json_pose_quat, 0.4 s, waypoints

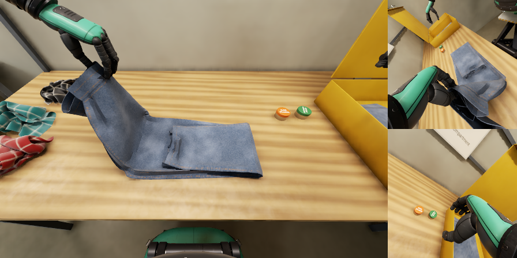R 448 -453 1107, 20 -4 -98, 96 -18 20, 60, tips 15 10 125, 21 84 126, 4 84 126, -12 84 122, -28 87 109. L 491 237 1082, -1 1 -100, -2 100 1, 3, tips 16 -40 123, 20 -58 125, 4 -58 125, -13 -53 122, -27 -55 109. Base. Head 0 42. Camera 146 0 1271, 64 0 -77, 0 -100 0
{"right": {"position": [0.448, -0.453, 1.107], "rotation": [0.078, 0.764, 0.637, 0.063], "gripper": 0.060, "thumb": [0.015, 0.010, 0.125], "index": [0.021, 0.084, 0.126], "middle": [0.004, 0.084, 0.126], "ring": [-0.012, 0.084, 0.122], "little": [-0.028, 0.087, 0.109]}, "left": {"position": [0.491, 0.237, 1.082], "rotation": [0.003, 0.011, -1.000, -0.003], "gripper": 0.003, "thumb": [0.016, -0.040, 0.123], "index": [0.020, -0.058, 0.125], "middle": [0.004, -0.058, 0.125], "ring": [-0.013, -0.053, 0.122], "little": [-0.027, -0.055, 0.109]}, "base": [0.000, 0.000, 0.000], "head": [-0.001, 0.731]}

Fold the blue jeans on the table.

{"right": {"position": [0.447, -0.453, 1.107], "thumb": [0.015, 0.009, 0.125], "middle": [0.004, 0.085, 0.126], "little": [-0.028, 0.086, 0.109]}, "left": {"position": [0.491, 0.173, 1.102], "rotation": [-0.001, 0.007, -1.000, -0.012], "gripper": 0.000, "thumb": [0.017, -0.055, 0.117], "index": [0.020, -0.047, 0.122], "middle": [0.004, -0.053, 0.123], "little": [-0.027, -0.054, 0.109]}}
